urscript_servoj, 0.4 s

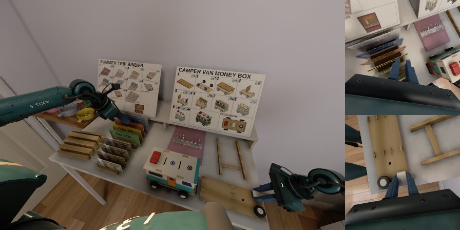R joints 83 66 -118 107 -75 41 -63, 380 -244 27, 1 47 -88, 100 -2 0, 22. L joints 72 82 -75 109 -87 59 -11, 469 353 192, 38 -30 -87, -59 -81 2, 16. Torso joints 386. Base. Head 16 39. Camera 112 24 566, 75 22 -62, 28 -96 0
servoj([1.4449, 1.1604, -2.0613, 1.8630, -1.3043, 0.7147, -1.1078]) # right
rq_move(205) # right
servoj([1.2565, 1.4248, -1.3155, 1.8985, -1.5196, 1.0359, -0.1926]) # left
rq_move(218) # left
set_torso([0.386])
set_base([0.000, 0.000, 0.0000])
set_head([0.2833, 0.6743])

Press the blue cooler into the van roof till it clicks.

servoj([1.5478, 1.2208, -2.0233, 1.9959, -1.3619, 0.7945, -0.9172]) # right
rq_move(255) # right
set_head([0.2823, 0.6752])
